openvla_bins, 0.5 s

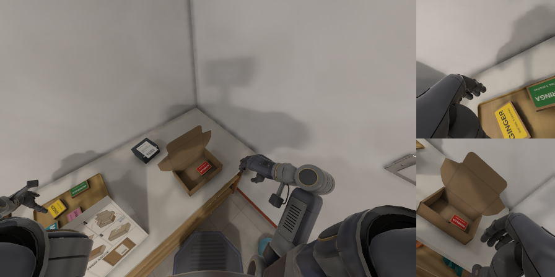R 160 145 558, -11 53 84, -66 -67 34, 39, tips 15 20 125, 21 73 126, 4 74 126, -13 74 122, -27 76 109. L -759 291 623, 0 64 77, 83 43 -36, 95, tips 15 8 124, 21 -101 125, 4 -102 126, -12 -102 121, -28 -101 104. Base. Camera 775, 0 -64 -77

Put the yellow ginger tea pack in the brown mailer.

128 128 128 128 128 128 102 128 128 128 128 128 128 128 128 128 128 128 128 128 128 128 129 160 168 128 126 128 252 128 128 128 128 128 128 128 128 128 128 128 128 128 128 128 128 128 128
